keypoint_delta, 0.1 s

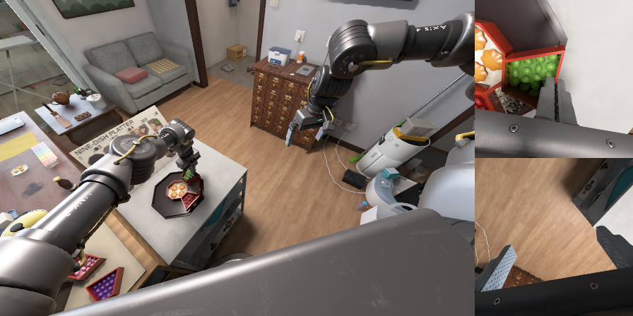R 238 407 399, 0 100 0, -97 0 -24, 110. L -235 701 462, 0 100 0, 58 0 81, 2. Base. Head -14 52. Camera 770, 0 79 61, 100 0 0

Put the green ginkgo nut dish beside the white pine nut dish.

R500500500 L498508497498500496503500504 B500500500
